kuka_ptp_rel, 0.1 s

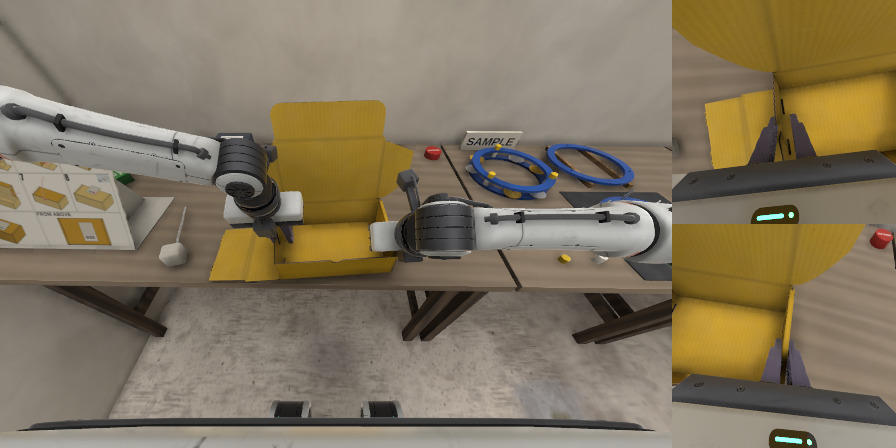R joints 78 41 -92 129 42 -85 86, 467 -118 820, 57 4 -82, 7 -100 0, 9. L joints 110 31 -119 114 80 -64 87, 472 126 819, 30 1 -96, 6 -100 1, 24. Torso joints 275. Base. Head 0 49. Camera 148 0 1241, 66 0 -75, 0 -100 0

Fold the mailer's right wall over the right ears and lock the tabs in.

R: GRIP(8.3)
L: PTP_REL {A1 0.88, A2 0.04, A3 1.24, A4 -1.49, A5 3.75, A6 -1.61, A7 -2.74}
